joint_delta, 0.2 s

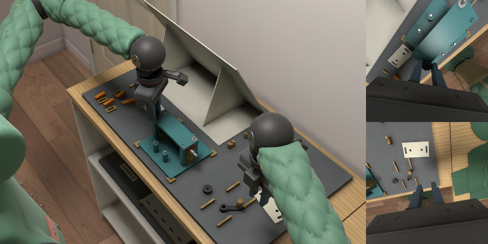R joints 115 60 -98 128 -72 93 -115, 575 -241 171, 0 0 -100, 5 -100 0, 23. L joints 99 52 -84 133 102 -94 25, 545 155 127, 1 -3 -100, -84 -55 1, 24. Torso joints 490. Camera 109 -620 1033, 39 56 -73, 82 -57 -1

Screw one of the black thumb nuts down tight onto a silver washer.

L486497517502491486230476
